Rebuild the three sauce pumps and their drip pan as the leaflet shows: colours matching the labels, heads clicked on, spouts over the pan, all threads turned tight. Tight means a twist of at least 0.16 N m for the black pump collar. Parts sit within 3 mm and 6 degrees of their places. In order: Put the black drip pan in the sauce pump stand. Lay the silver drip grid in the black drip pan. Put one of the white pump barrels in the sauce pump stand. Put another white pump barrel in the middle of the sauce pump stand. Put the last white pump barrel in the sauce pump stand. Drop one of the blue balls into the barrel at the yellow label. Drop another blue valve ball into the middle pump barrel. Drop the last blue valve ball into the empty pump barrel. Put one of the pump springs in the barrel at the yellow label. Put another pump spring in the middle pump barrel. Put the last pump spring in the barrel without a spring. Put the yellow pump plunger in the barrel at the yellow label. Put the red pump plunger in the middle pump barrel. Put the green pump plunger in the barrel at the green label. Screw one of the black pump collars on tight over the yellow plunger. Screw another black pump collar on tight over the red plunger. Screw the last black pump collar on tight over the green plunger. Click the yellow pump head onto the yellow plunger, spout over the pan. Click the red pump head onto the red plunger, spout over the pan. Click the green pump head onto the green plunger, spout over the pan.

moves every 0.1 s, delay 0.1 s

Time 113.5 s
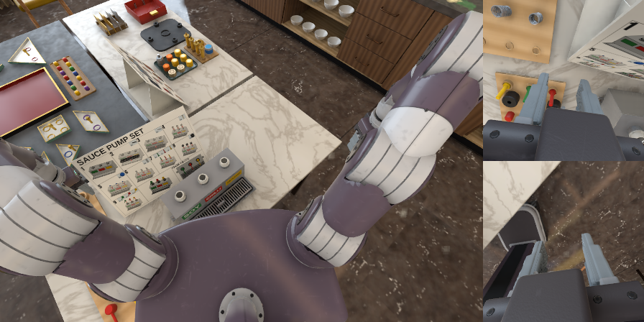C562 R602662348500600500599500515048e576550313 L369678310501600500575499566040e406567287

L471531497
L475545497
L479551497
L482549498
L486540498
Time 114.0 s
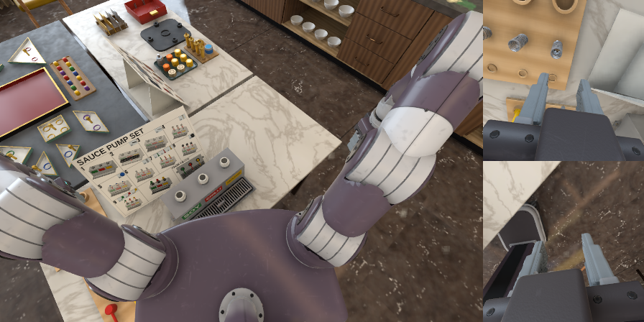C562 R602662348500600500599500515048e576550313 L352700308501600500575499566040e390592289

L491526498
L496514498
L499505499
hold
hold
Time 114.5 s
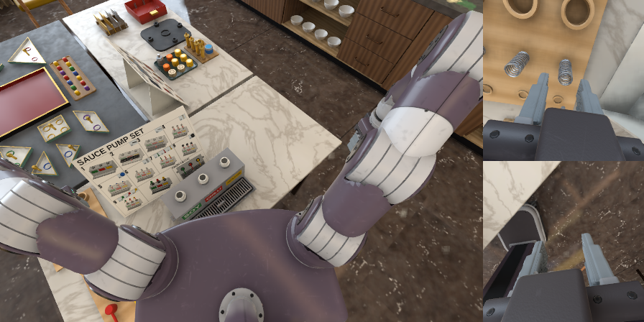C562 R602662348500600500599500515048e576550313 L348711308500600500575500566040e388600289

hold
hold
L501499499
L502499499
hold
hold
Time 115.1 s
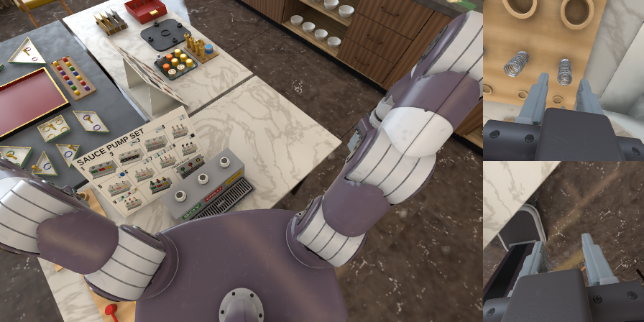C562 R602662348500600500599500515048e576550313 L349711308500600500575500566040e388599289

hold
L500506500
L501513501
L501515501
L500514500
L501508499
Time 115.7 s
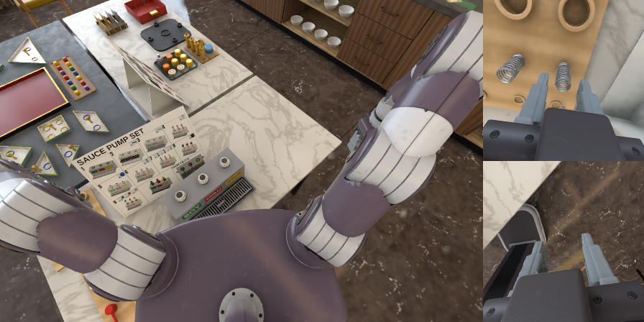C562 R602662348500600500599500515048e576550313 L349716308500600500575500566040e387605290

hold
L501499499
hold
L500499499500500500478
hold
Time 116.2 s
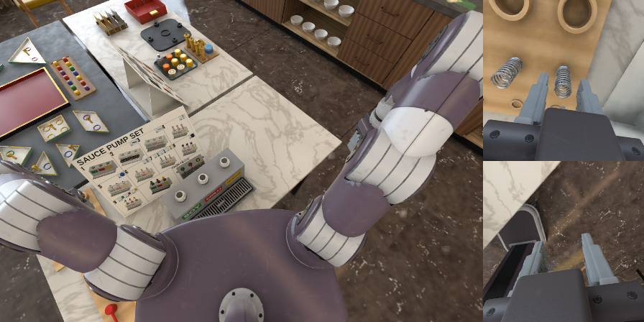C562 R602662348500600500599500515048e576550313 L349718308500600500575500566039e387606290

hold
hold
L501498499
L501491499
L501482500
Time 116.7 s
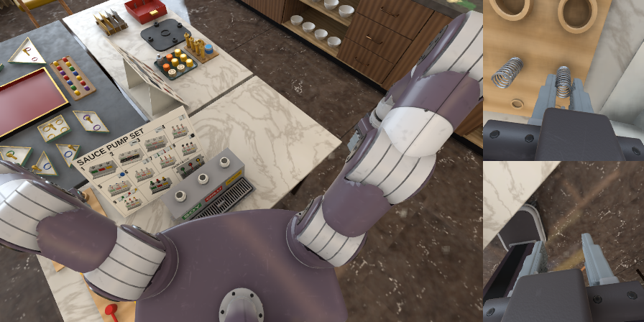C562 R602662348500600500599500515048e576550313 L349717308500600500575500566022e387606290

L504467501
L509452502
L514442503
L518437505e523450496
L523438506e530453495
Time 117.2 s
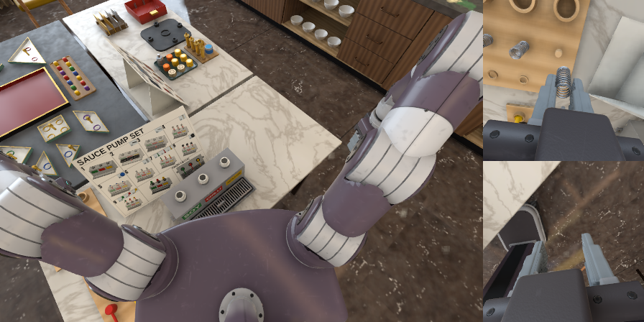C562 R602662348500600500599500515048e576550313 L353694310499600500575501566022e393587289

Re500500500 L527442507e530455496
L528454507e527464497
L527467508
L526481508
L529492508
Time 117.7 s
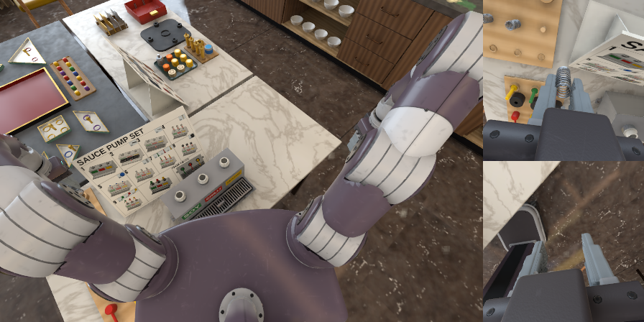C562 R602663348500600500599500515048e576550313 L369668315499600500575501566022e410563287

L541498512
L554499516
L561500518
L564502518
L564505518
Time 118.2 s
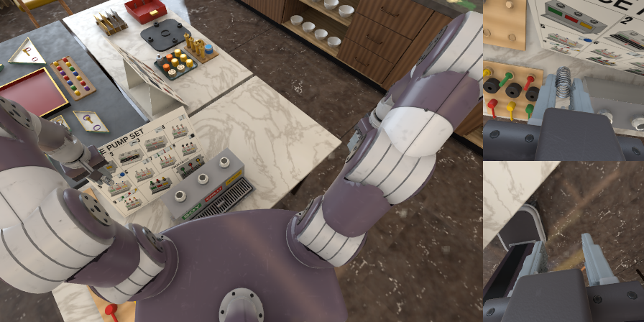C562 R602663348500600500599500515048e576550313 L398669324499600499575501566022e426557291

L563507519
L563508519
L563508519
L564508518501500499500
L564507519
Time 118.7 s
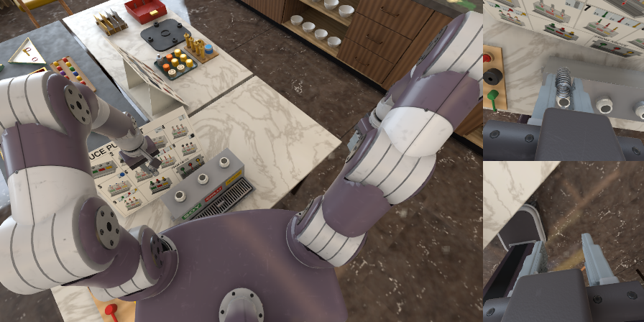C562 R602663348500600500599500515048e576550313 L433673336498600499575502566022e443558298

L564507519
L563508519
L563508519
L563508519
L558508518
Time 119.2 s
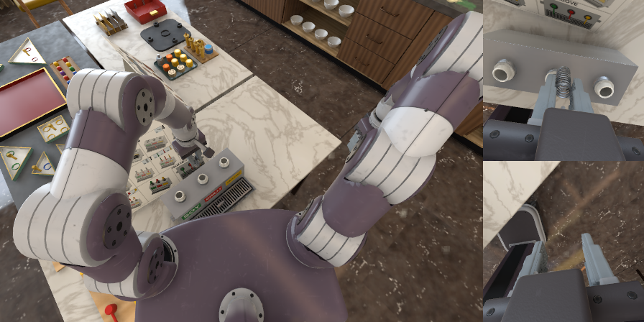C562 R602663348500600500599500515048e576550312 L468678347498600499575502566022e462565306

L550506516
L536504511
L522502506
L510501502
hold
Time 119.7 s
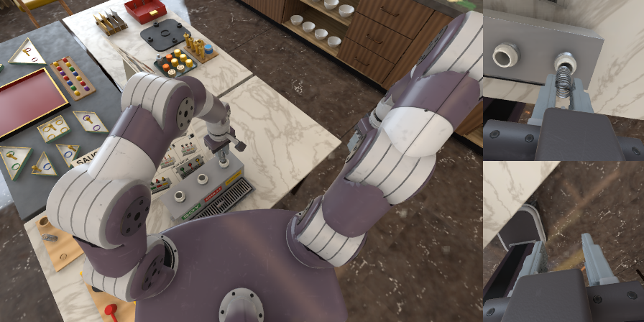C562 R601663348500600500599500515048e575550312 L485680352499600500575501566022e470570310

hold
hold
hold
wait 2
L498499498
hold
